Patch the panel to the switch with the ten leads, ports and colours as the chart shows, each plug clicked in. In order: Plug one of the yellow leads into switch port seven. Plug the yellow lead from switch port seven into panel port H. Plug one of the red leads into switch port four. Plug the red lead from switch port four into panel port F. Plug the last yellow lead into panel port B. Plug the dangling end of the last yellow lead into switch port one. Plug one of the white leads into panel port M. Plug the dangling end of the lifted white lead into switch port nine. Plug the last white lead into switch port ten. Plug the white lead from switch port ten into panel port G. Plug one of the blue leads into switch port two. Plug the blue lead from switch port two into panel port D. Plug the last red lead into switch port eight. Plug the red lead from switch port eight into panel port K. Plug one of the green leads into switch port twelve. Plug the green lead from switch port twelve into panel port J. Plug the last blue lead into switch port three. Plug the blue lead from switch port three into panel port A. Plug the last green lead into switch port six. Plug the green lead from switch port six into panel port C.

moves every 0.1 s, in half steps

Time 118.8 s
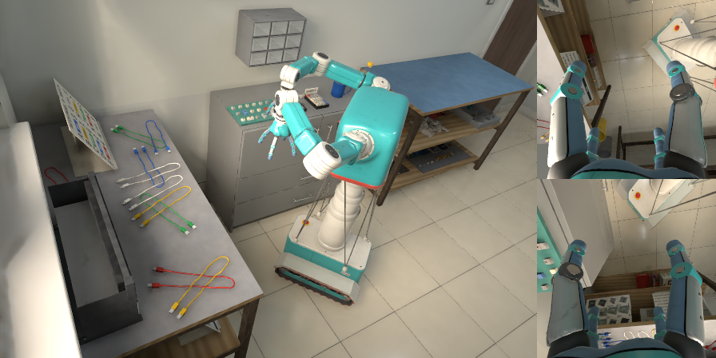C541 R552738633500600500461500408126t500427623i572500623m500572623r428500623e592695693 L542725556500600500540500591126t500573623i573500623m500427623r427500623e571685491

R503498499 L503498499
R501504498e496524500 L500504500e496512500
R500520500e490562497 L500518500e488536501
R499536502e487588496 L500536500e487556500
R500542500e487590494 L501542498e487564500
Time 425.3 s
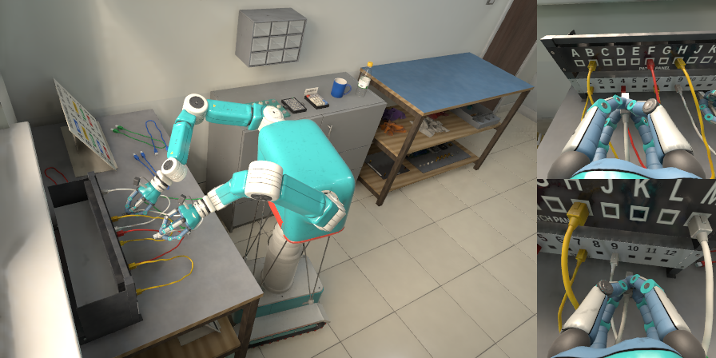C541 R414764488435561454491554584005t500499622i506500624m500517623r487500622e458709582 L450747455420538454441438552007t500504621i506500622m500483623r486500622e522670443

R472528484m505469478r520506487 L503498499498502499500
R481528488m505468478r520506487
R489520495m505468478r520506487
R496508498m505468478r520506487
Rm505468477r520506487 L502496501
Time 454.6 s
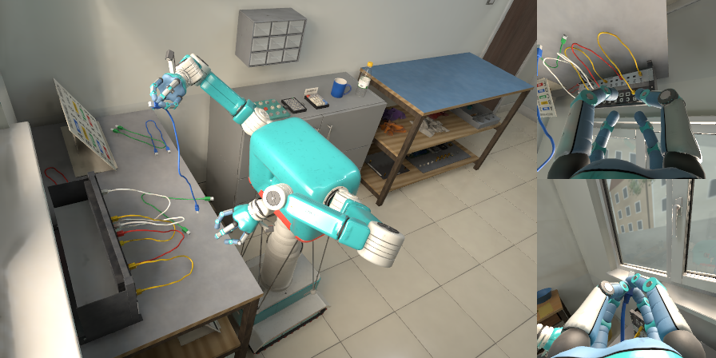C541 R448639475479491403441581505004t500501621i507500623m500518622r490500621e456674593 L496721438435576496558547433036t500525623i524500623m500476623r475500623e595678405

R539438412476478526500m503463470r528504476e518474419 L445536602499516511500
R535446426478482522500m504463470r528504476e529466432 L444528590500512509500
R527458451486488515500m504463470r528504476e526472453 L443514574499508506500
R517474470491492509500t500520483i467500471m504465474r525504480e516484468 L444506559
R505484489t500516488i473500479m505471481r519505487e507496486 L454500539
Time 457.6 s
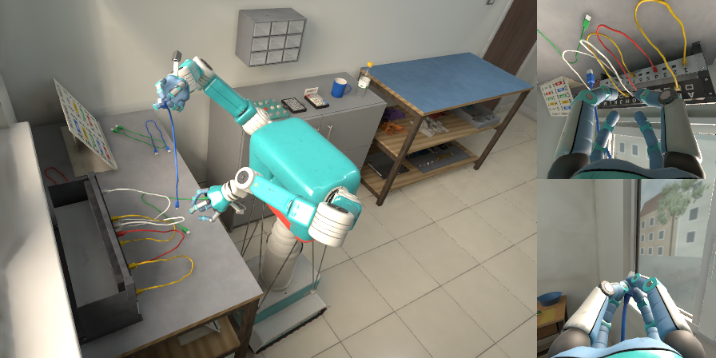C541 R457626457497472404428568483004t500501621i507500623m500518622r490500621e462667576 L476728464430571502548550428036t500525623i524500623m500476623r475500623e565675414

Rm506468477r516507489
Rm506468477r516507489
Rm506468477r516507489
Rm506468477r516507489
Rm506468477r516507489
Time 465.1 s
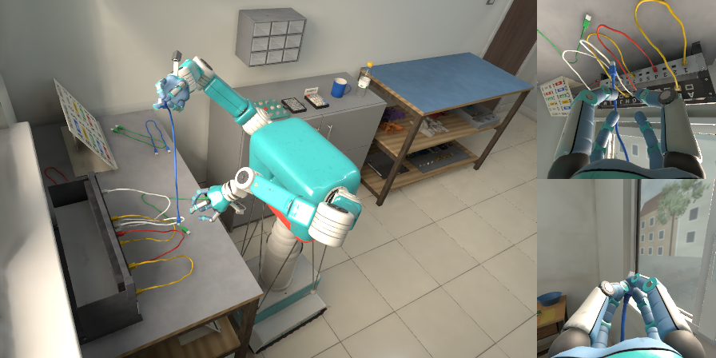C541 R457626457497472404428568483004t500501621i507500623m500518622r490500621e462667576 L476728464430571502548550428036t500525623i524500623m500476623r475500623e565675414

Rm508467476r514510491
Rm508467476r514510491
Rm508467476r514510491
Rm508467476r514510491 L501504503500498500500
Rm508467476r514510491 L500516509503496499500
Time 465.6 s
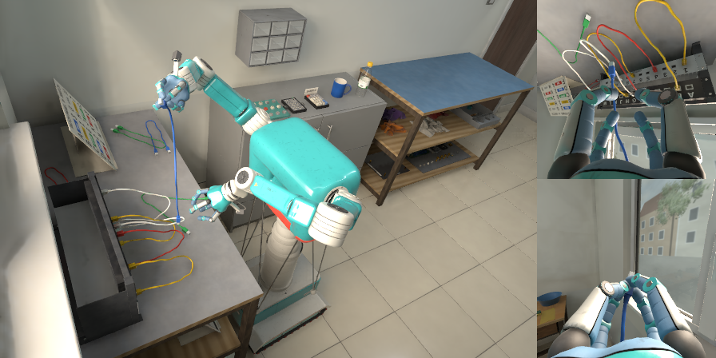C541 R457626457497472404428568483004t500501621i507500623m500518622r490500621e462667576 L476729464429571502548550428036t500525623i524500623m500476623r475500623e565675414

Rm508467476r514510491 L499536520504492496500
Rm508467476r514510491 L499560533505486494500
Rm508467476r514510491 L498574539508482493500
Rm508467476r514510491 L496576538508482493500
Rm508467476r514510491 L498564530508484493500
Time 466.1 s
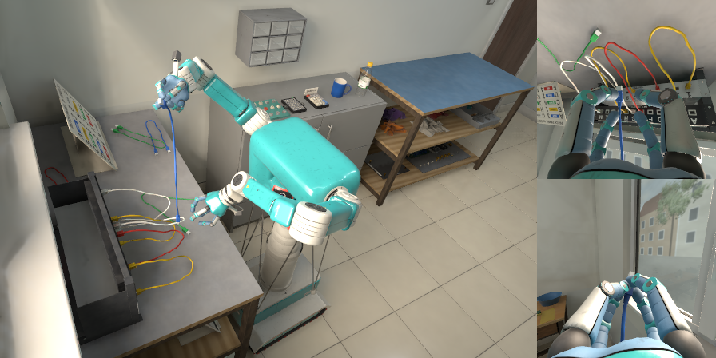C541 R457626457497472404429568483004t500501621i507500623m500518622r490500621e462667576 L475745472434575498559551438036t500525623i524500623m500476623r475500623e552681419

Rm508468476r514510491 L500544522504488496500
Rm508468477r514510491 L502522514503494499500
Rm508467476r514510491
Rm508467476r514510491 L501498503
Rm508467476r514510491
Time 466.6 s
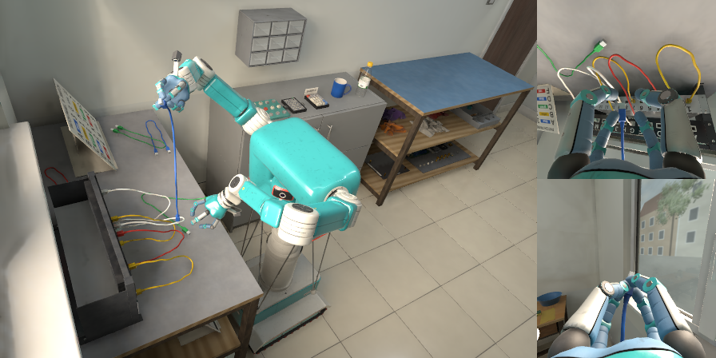C541 R457626457497472404428568483004t500501621i507500623m500518622r490500621e462667576 L475752476435576496564552443036t500525623i524500623m500476623r475500623e547685421

Rm508468477r514510491
Rm508468477r514510491
Rm508467476r514510491
Rm508467476r514510491
Rm508467476r514510491
Rm508468477r514510491 L496496500501500498500
Rm508468477r514510491 L481496502502502496500e494496508
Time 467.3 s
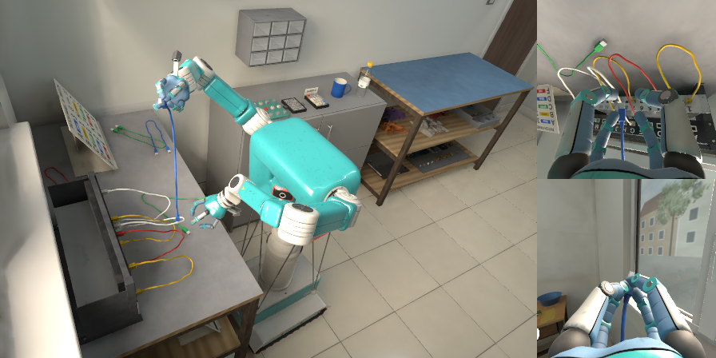C541 R457626457497472404428568483004t500501621i507500623m500518622r490500621e462667576 L474752476436576496564551443036t500525623i524500623m500476623r475500623e547685421

Rm508467476r514510491 L467494504503504495500
Rm508467476r514510491 L458492504503504495500
Rm508467476r514510491 L457496501503504495500
Rm508468477r514510491 L462496499
Rm508468477r514510491 L471496499t500496500i495500500m500506500r505500500
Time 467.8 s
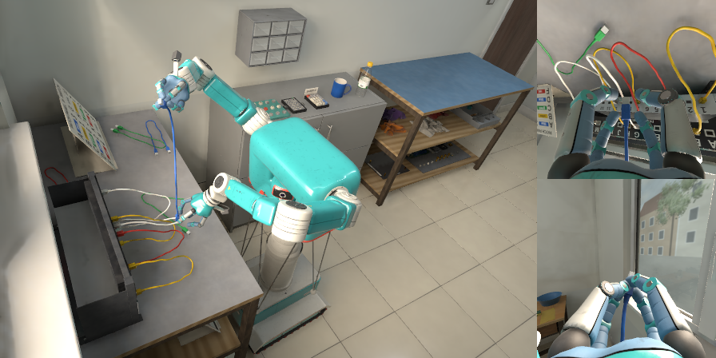C541 R457626457497472404429568483004t500501621i507500623m500518622r490500621e461667576 L464752476439579500565550442036t500525623i524500623m500476623r475500623e543686424

Rm508467476r514510491 L478496500
Rm508467476r514510491 L485498499t500496500i495500500m500506500r506500500
Rm508467476r514510491 L491496500t500496501i494500500m500506500r506500500
Rm508468477r514510491 L496494498t500496501i494500500m500506500r506500500
Rm508468477r514510491 L498494499t500495500i494500500m500506500r506500500
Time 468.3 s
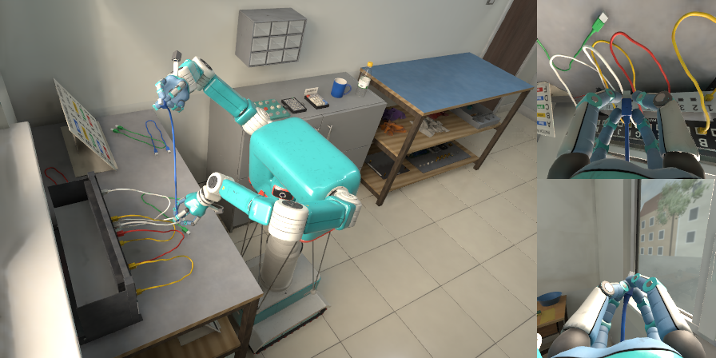C541 R457626457497472404429568483004t500501621i507500623m500518622r490500621e461667576 L460751475439579500565550442022t500519624i517500624m500483624r481500624e541687426

Rm508467476r514510491 Lt500494499i494500499m500501499r501500499
Rm508467476r514510491 Lt500494500i494500500
Rm508467476r514510491 Lt500495500i494500500
Rm508468477r514510491 L502496501t500495500i495500500
Rm508468477r514510491 Lt500494500i494500500
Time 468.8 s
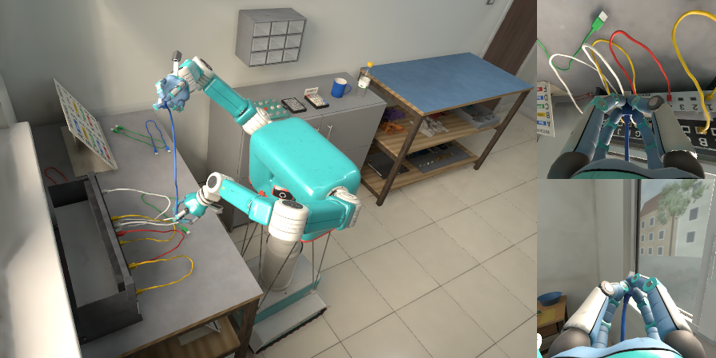C541 R457626457497472404428568483004t500501621i507500623m500518622r490500621e461667576 L460751475439579500565550442014t500511623i510500624m500483624r481500624e541687426

Rm508467476r514510491 Lt500495500i499500499
Rm508467476r514510491 Lt500494500
Rm508467476r514510491 Lt500495497i491500495m500508497r508500497
Rm508468477r514510491 Lt500486490i476500485m500522488r522500488
Rm508468477r514510491 Lt500481484i469500477m500529480r529500481
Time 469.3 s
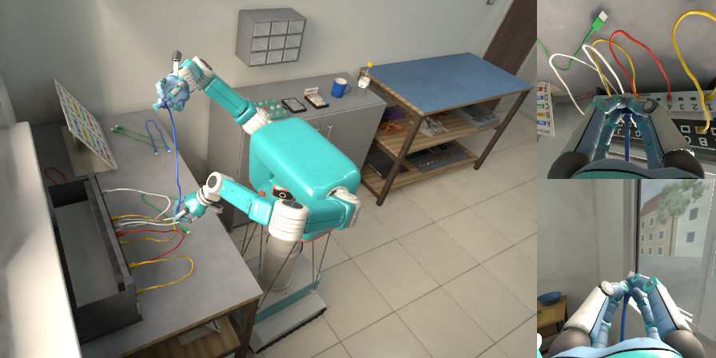C541 R457626457497472404428568483004t500501621i507500623m500518622r490500621e461667576 L460751475439579500565550442007t500506623i506500623m500485623r483500623e541687426

Rm508467476r514510491 Lt500482486i472500478m500527481r527500482
Rm508467476r514510491 Lm500526482r527500483
Rm508467476r514510491 Lt500484488
Rm508468477r514510491
Rm508468477r514510491
R502500505500502500500m508467476r514510491 L504492497496502503500
R498504517500510500500m508467476r514510491e477528506 L505478489488508505500
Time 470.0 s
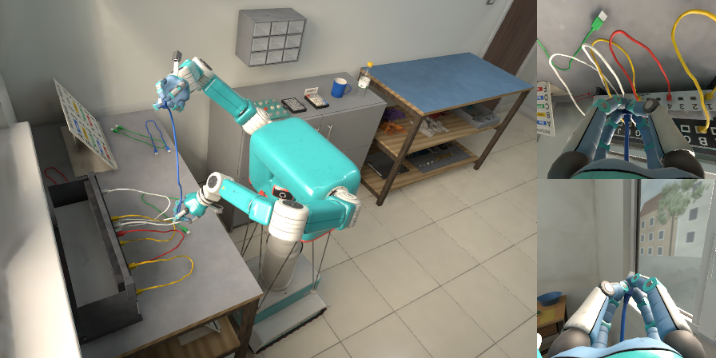C541 R457626457497472404428568483004t500501621i507500623m500518622r490500621e461668576 L460751475438579500564550441005t500504621i506500623m500486622r484500622e541687426

R490512533501524498500m508467476r514510491e470538516 L506458479476516508500
R484520555501538498500m508468477r514510491e474532534 L511434465461524512500e536450500
R482524572501550498500m508467476r514510491 L516418454451528513500
R480526580501554498500t500517487i471500477m508466474r516510489 L518412451445528513500
R477530578502556496500t500519484i468500473m507463470r520509486 L516414450442528509500
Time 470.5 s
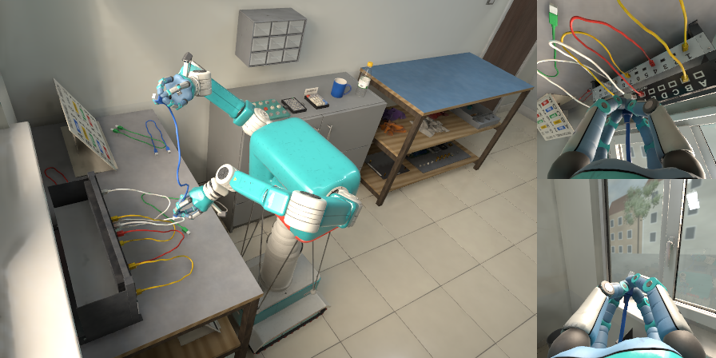C541 R451633472463474411428569510004t500501621i507500623m500518622r490500621e455674585 L462733464429569486544528415005t500504621i506500623m500486622r484500622e551675425

R475532577504558496500t500521481i466500468m507462467r523509483 L514414449443526507500e550452503
R478532576508554493500t500522480i465500466m507462468r524509481 L513414451442524505500e548454506
R479536574511550492500m507463469r524509481 L512412454439520501500e542456514
R479544570513546488500m507463470r523509482 L509412460438516498500e535460520
R482550563512538484500m507462469r523509482 L506414465439514497500e529464523
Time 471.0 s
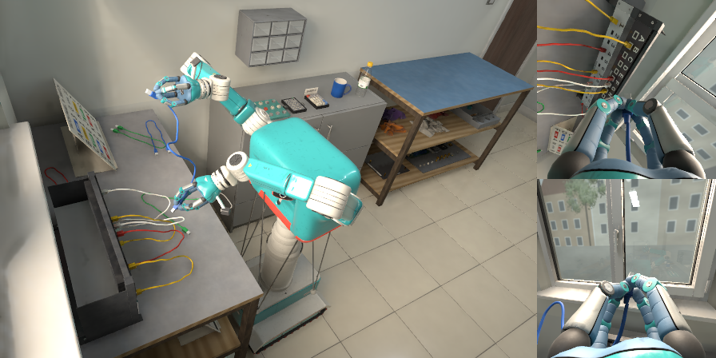C541 R444643493424483437446571546003t500502620i507500622m500518622r491500621e458670592 L465710451423554467524477406005t500504621i506500623m500486622r484500622e563663427

R488556556514528480500m507462469r523509483 L504412470438514494500e524466528
R490564551514518476500m507462469r523509483 L501410480436514493500e518468531
R493570541513512473500m507462469r522509483 L496410489436512493500e514470534
R496572527513510473500m508462469r522509483 L492412494437510491500e508472538
R501572512513510473500t500520483i466500470m508464472r520510486 L489412499439508492500t500483487i471500476m500528480r528500481e504474542
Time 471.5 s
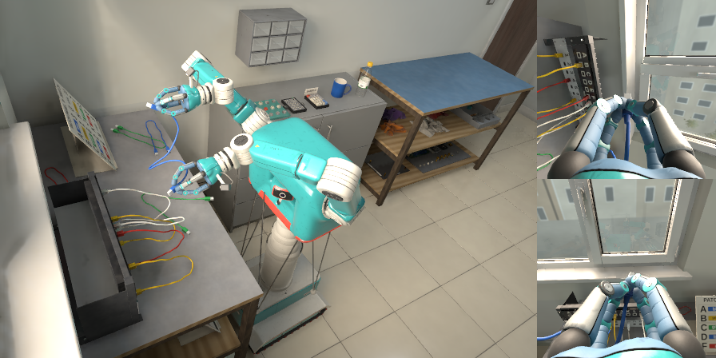C541 R441662505413508451471572563003t500502620i507500622m500518622r491500621e458671597 L464686445421535450510426433005t500504621i506500623m500486622r484500622e568654436

R507572495513508473500t500518485i469500473m509467475r516510488 L486410506439508492500t500482486i469500475m500529479r530500480e500474545
R512574479513508473500t500515488i473500479m509471480r513510491 L484408514436508488500t500479483i467500470m500532475r533500476e492482538
R513572469512508475500m509471480r513510491 L481410520438506489500t500477481i465500466m500535471r535500472e484492532
R515574461513508473500m508467476r513510492 L477410524439502488500e476496535
R517574457513510473500m508466474r513510491 L474408530438496485500e468498542
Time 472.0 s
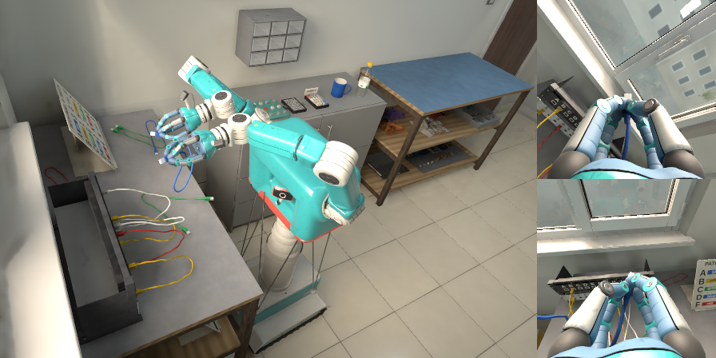C541 R443684500415535461494568573003t500501621i507500623m500518622r490500621e456672586 L459661449420511440498401484004t500504621i506500622m500486622r483500622e565650446

R519572458512510475500m508466474r513510491 L473406536438492485500
R517572457512508475500m508467476r513510491 L471408535439490483500e463502556
R516572459512508475500m508467476r513510491 L471408535440488481500e462508559
R515568461512508477500m508467476r513510491 L471410530441484480500
R512550470508506484500m508467475r513510491 L473410531443482480500
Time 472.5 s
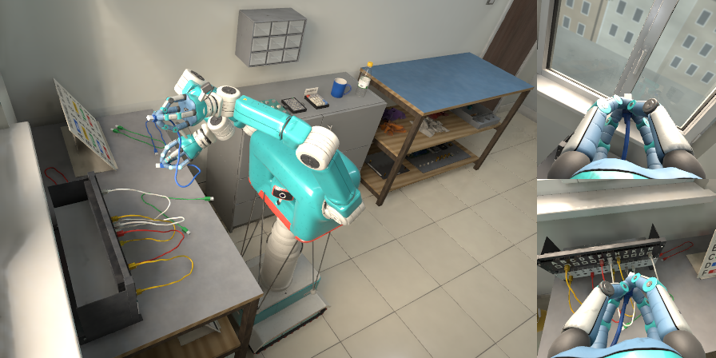C541 R448705488423559473516557580003t500501621i507500623m500518622r490500621e456677568 L451636457428488432479410538004t500504621i506500622m500486622r483500622e555651463

R508522488504502493500m508467475r513510491 L476412535446480482500
Rm508467475r513510491 L480424530454482484500
Rm500472483r521500484 L486448520470488489500m499534472r536501472
Rt500512490i475500481m500474485r519500486 L494468508482492496500m499534472r536501472
Rt500497498i491500492m500487493r506500495 L499484502492496498500m499534472r536501472
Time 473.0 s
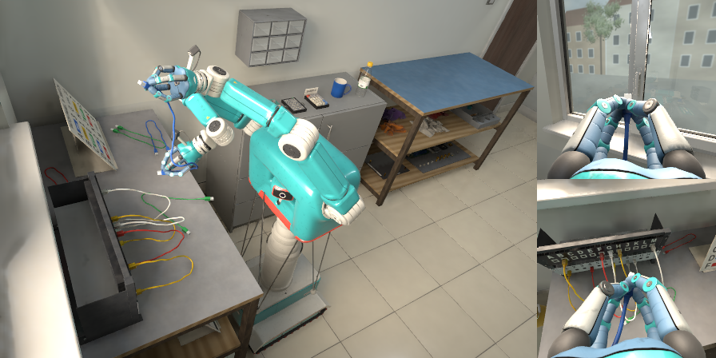C541 R448708487425562475519555581004t500501620i507500623m500518622r490500621e456678565 L446619463435473429462431561004t500504621i506500622m500486622r483500622e545658477

Rt500481502i513500499m500504499r488500501 L501494503m499534472r536501472
Rt500473504i522500501m500511501r480500503 Lm499534472r536501472
Rt500477504m500513502r479500503 Lm499534472r536501472
R502498501t500484502 Lm499534472r536501472
Rt500492500m500504500r495500500 Lm499534472r536501472
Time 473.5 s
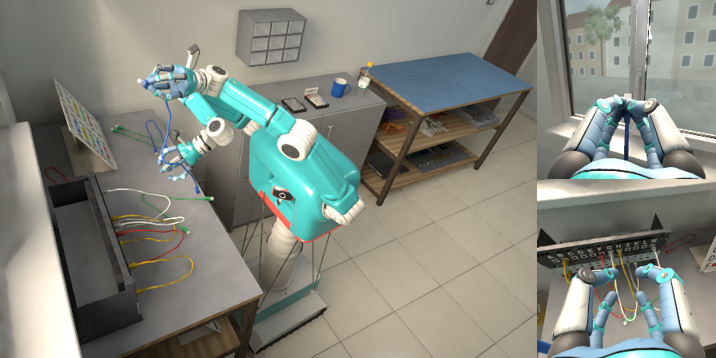C541 R449708487425561475519556581041t500475624i527500623m500529623r470500623e456678565 L446619463435472429461432562004t500504621i506500622m500486622r483500622e545658478

Lm499534472r536501472
Lm499534472r536501472
Rr501500500 Lm499534472r536501472
Lm499534472r536501472
Lm499534472r536501472
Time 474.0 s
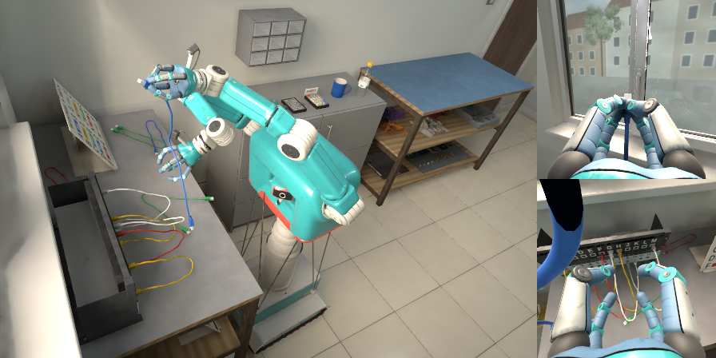C541 R449708487425561475519556581046t500470623i529500624m500530623r470500623e456678565 L446619463435472429461432562004t500504621i506500622m500486622r483500622e545658478

Lm499534472r536501472
Lm499534472r536501472
Lm499534472r536501472
Lm499534472r536501472
Lm499534472r536501472
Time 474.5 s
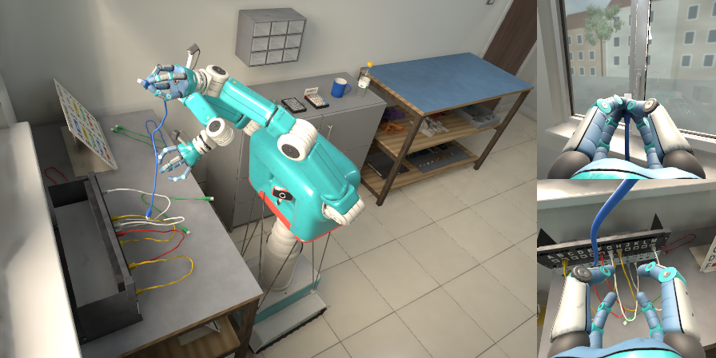C541 R449708487425561475519556581046t500470623i529500624m500530623r470500623e456678565 L446619463435472429461432562004t500504621i506500622m500486622r483500622e545658478

Lm499534472r536501472
R510496503 Lm499534472r536501472
R523496507e507488499 Lm499534472r536501472
R535496515e515474505 Lm499534472r536501472
R539498524e516470512 Lm499534472r536501472
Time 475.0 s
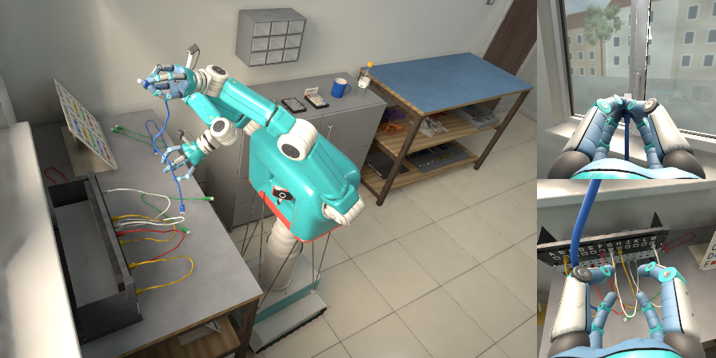C541 R453708488425561475519556581046t500470623i529500624m500530623r470500623e458676565 L446619463435472429461432562004t500504621i506500622m500486622r483500622e545658478

R529498537 Lm499534472r536501472
R509496549 Lm499534472r536501472
R496496558 Lm499534472r536501472
R487498563 Lm499534472r536501471
R487498558 Lm499534472r536501471
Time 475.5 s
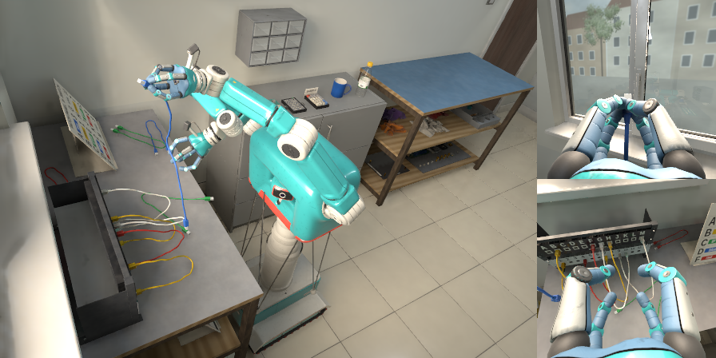C541 R454708502425561475519556581046t500470623i529500624m500530623r470500623e456673577 L446619463435472429461432562004t500504621i506500622m500486622r483500622e545658478

R488498546 Lm498534472r536502471
R492498530 Lm498534472r536502471
R498498513 Lm498534472r536502471
Lm498534472r536502471
Lm498534472r536502471
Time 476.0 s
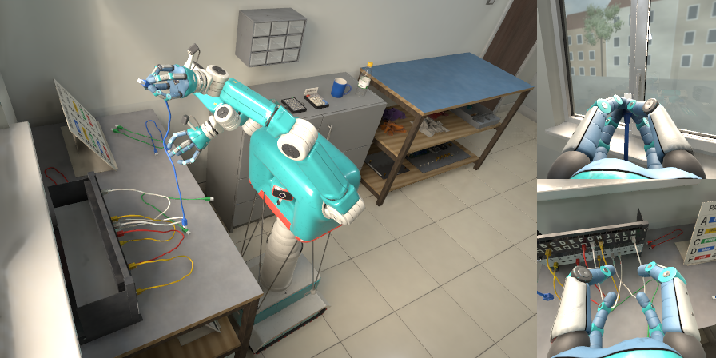C541 R453708508425561475519556581046t500470623i529500624m500530623r470500623e455674584 L446619463435472429461432562004t500504621i506500622m500486622r483500622e545658478

Lm498534472r536502471
Lm498534472r536502471
Lm498534472r536502471
Lm498534472r536502471
Lm498534472r536502471
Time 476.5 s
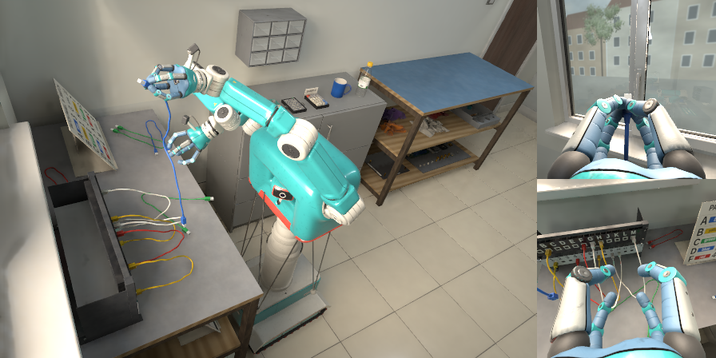C541 R453708508425561475519556581046t500470623i529500624m500530623r470500623e455674584 L446619463435472429461432562004t500504621i506500622m500486622r483500622e545658478

Lm498534472r536502471
Lm498534472r536502471
Lm498534472r536502471
Lm498534472r536502471
Lm498534472r536502471
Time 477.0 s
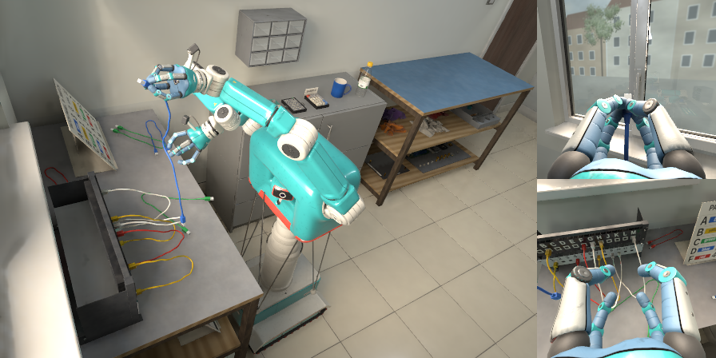C541 R453708508425561475519556581046t500470623i529500624m500530623r470500623e455674584 L446619463435472429461432562004t500504621i506500622m500486622r483500622e545658478

Lm498534472r536502471
Lm498534472r536502471
Lm498534472r536502471
Lm498534472r536502471
Lm498534472r536502471
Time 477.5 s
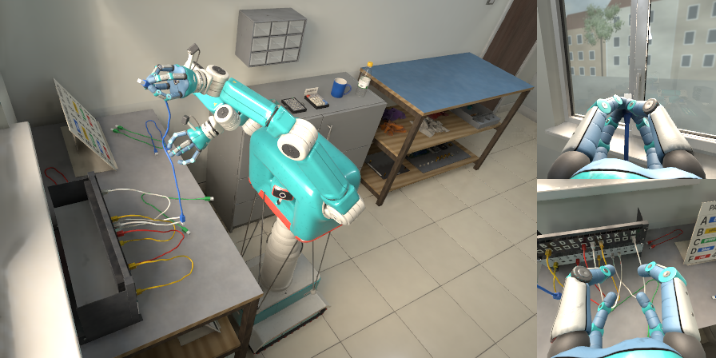C541 R453708508425561475519556581046t500470623i529500624m500530623r470500623e455674584 L446619463435472429461432562004t500504621i506500622m500486622r483500622e545658478

Lm498534472r536502471
Lm498534472r536502471
Lm498534472r536502471
Lm498534472r536502471
Lm498534472r536502471
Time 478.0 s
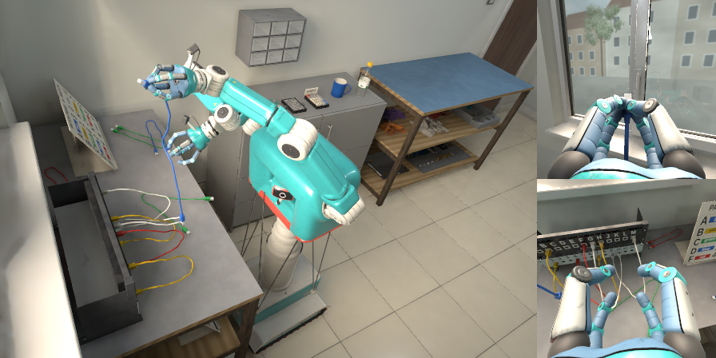C541 R453708508425561475519556581046t500470623i529500624m500530623r470500623e455674584 L446619463435472429461432562004t500504621i506500622m500486622r483500622e545658478

Lm498534472r536502471
Lm498534472r536502471
Lm498534472r536502471
Lm498534472r536502471
Lm498534472r536502471
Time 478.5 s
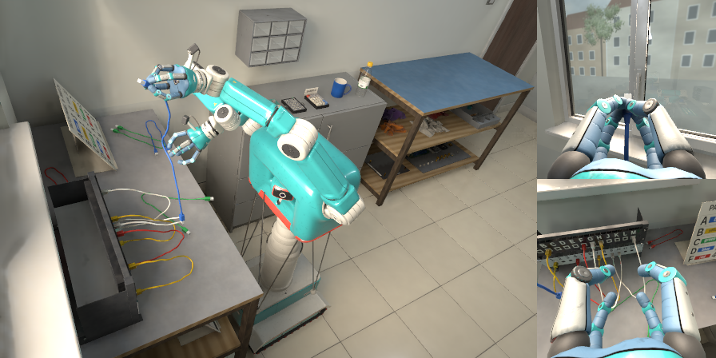C541 R453708508425561475519556581046t500470623i529500624m500530623r470500623e455674584 L446619463435472429461432562004t500504621i506500622m500486622r483500622e545658478

Lm498534472r536502471
Lm497534472r536502471
Lm497534472r536503471
Lm497534472r536503471
Lm497534472r536503471
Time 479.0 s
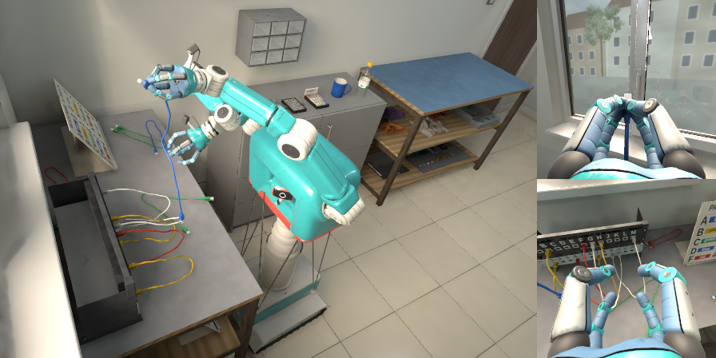C541 R453708508425561475519556581046t500470623i529500624m500530623r470500623e455674584 L446619463435472429461432562004t500504621i506500622m500486622r483500622e545658478

Lm497534472r536503471
Lm497534472r536503471
Lm497534472r536503471
Lm497534472r536503471
R502498501496502498500t500505500i495500500m500496500r505500500 Lm497534472r536503471
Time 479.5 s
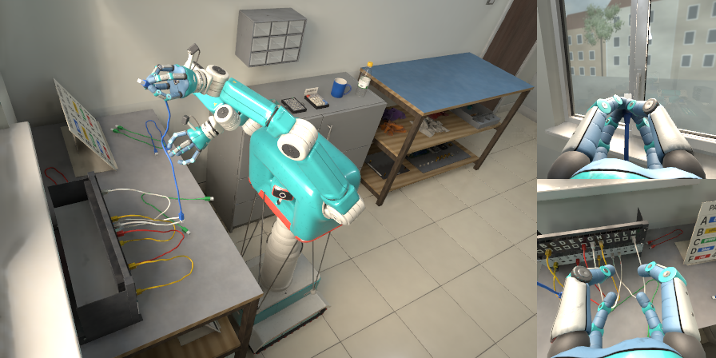C541 R453708508425561475519556581046t500470623i529500624m500530623r470500623e455674584 L446619463435472429461432562004t500504621i506500622m500486622r483500622e545658478

R504498497487508494500 Lm497534472r536503471
R508502493472518488500m500496500 Lm497534472r536503471
R515506487454530480500t500504499i493500498m500495499r505500499 Lm497534472r536503471
R519510485442540473500t500501500i499500500m500498500r501500500 Lm497534472r536503471
R518510482436546468500e495510488 Lm497534472r536503471
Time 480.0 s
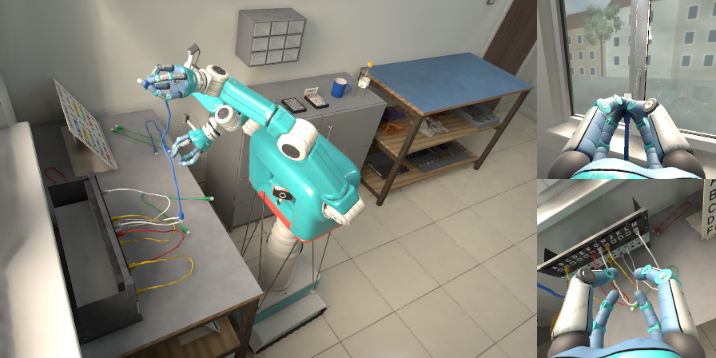C541 R455710506429564471543573553035t500477623i522500623m500524622r476500623e454677582 L446619463435472429461432562004t500504621i506500622m500486622r483500622e545658478

R519510480431550463500t500499500 Lm497534472r536503471
R521510479432552462500 Lm497534472r536503471
R521512479434550463500i501500500 Lm497534472r536503471
R519512480435552461500 Lm497534472r536503471
R521512481436554457500 Lm497534472r536503471
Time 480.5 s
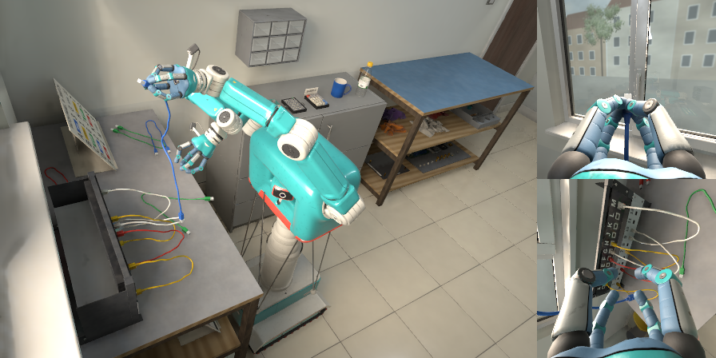C541 R460714500436567462576561479036t500476623i524500623m500525623r476500623e451681578 L446619463435472429461432562004t500504621i506500622m500486622r483500622e545658478

R521510479437554455500 Lm497534472r536503471
R521510479438554454500e493518487 Lm497534472r536503471
R519512480441554453500 Lm497534472r536503471
R519512480444554452500 Lm497534472r536503471
R521512481444554450500 Lm497534472r536503471
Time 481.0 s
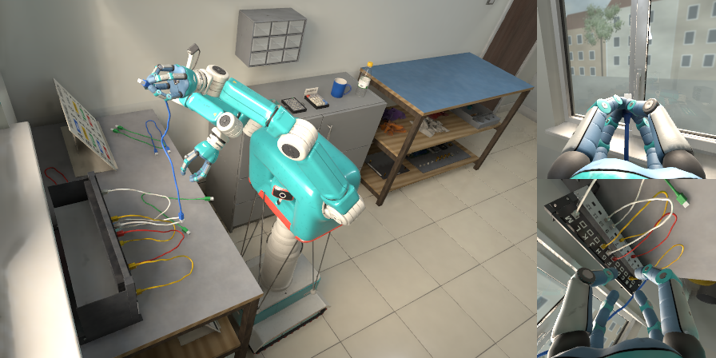C541 R466718494445570454563499422036t500476623i525500623m500525623r476500623e449687574 L446619463435472429461432562004t500504621i506500622m500486622r483500622e545658478

R520510479448552452500 Lm497534472r536503471
R518508473453548454500 Lm497534472r536503471
R517508462463540462500 Lm497534472r536503471
R515504447476526477500 Lm497534472r536503471
R512500441489512490500 Lm497534472r536503471
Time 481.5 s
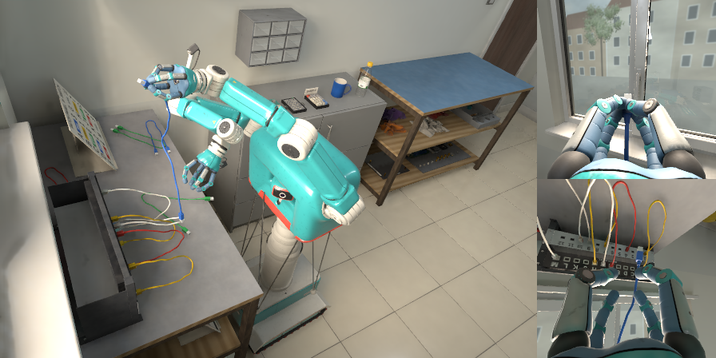C541 R470721484452571448520451415036t500476623i525500623m500525623r476500623e448694565 L446619463435472429461432562004t500504621i506500622m500486622r483500622e545658478

R509498451 Lm497534472r536503471
R504496469498500499500 Lm497534472r536503471
R502496487 Lm496534472r536503471
R501498498 Lm496534472r536503471
R502498501 Lm496534472r536503471
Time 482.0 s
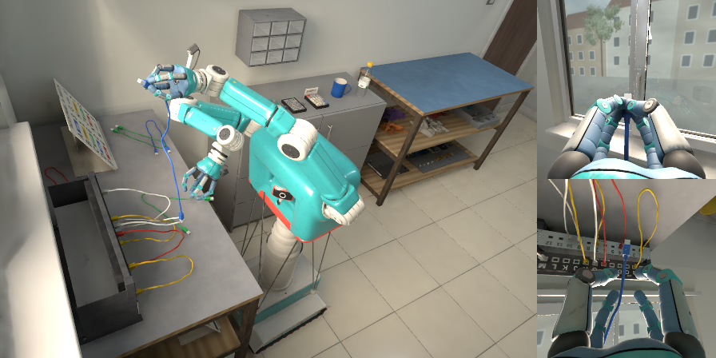C541 R471721476452571448517450415036t500476623i525500623m500525623r476500623e450694559 L446619463435472429461432562004t500504621i506500622m500486622r483500622e545658478

Lm496534472r536504471
Lm496534472r536504471
Lm496534472r536504471
Lm496534472r536504471
Lm496534472r536504471
R504504502501500498500 Lm496534472r536504471
R507522504500502496500 Lm496534472r536504471
R510544507500506491500 Lm496534472r536504471
R513568509501508485500e490534497 Lm496534472r536504471
